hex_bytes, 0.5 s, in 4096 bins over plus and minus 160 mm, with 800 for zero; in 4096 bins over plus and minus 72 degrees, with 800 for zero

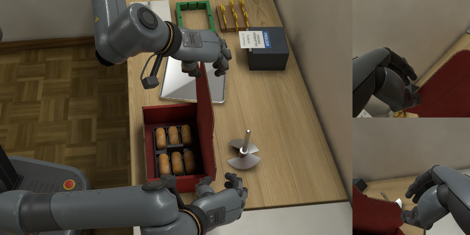R 83 775 438, 0 58 81, 100 1 -1, 25, tips 17 26 123, 25 68 125, 6 68 125, -15 69 121. L 62 660 641, 16 93 33, -97 21 -10, 26, tips 17 -26 124, 25 -68 124, 6 -68 125, -14 -68 121. Base. Camera 1774, 0 79 61, 100 1 0

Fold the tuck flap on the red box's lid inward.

800800800800800800BBF8008008008008008008008008008008008008868459978278027F2E9D8007838007F387E80C80088C7FE81788B800800800800
